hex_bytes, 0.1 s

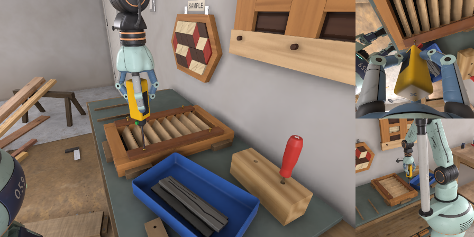R -104 220 501, 0 100 0, 93 0 -38, 38, tips 0 -25 145, 22 8 144, -24 22 145. Base. Camera 1207, 0 47 88, 100 0 0

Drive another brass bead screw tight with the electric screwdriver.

7FE7FF7F17FD8006CBD6180080080080E80280F800800800800800800
